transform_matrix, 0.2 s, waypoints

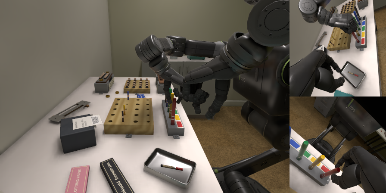R 411 60 143, 0 0 -100, -99 -13 0, 7, tips 15 31 124, 15 63 126, 6 43 74, -10 40 66, -22 39 60. L 386 299 223, 0 0 -100, -58 81 0, 5, tips 16 -32 124, 16 -62 125, 7 -43 75, -10 -40 66, -22 -39 60. Base. Camera 522 641 402, 1 -92 -39, -100 -1 1
right matrix: 0.130 -0.992 0.000 0.411 -0.992 -0.130 0.003 0.060 -0.003 -0.001 -1.000 0.143; gripper: 0.007; thumb: 0.015 0.031 0.124; index: 0.015 0.063 0.126; middle: 0.006 0.043 0.074; ring: -0.010 0.040 0.066; little: -0.022 0.039 0.060
left matrix: -0.814 -0.580 -0.001 0.386 -0.580 0.814 -0.001 0.299 0.002 0.000 -1.000 0.223; gripper: 0.005; thumb: 0.016 -0.032 0.124; index: 0.016 -0.062 0.125; middle: 0.007 -0.043 0.075; ring: -0.010 -0.040 0.066; little: -0.022 -0.039 0.060
base: 0.000 0.000 0.000

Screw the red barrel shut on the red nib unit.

right matrix: -0.355 -0.935 0.001 0.411 -0.935 0.355 0.004 0.060 -0.004 0.001 -1.000 0.143; gripper: 0.000; thumb: 0.016 0.042 0.122; index: 0.017 0.051 0.122; middle: 0.006 0.043 0.071; ring: -0.010 0.040 0.063; little: -0.021 0.039 0.057
left matrix: -0.812 -0.583 0.000 0.386 -0.583 0.812 -0.005 0.299 0.003 -0.004 -1.000 0.223; gripper: 0.006; middle: 0.007 -0.043 0.074; ring: -0.010 -0.041 0.066; little: -0.021 -0.040 0.059
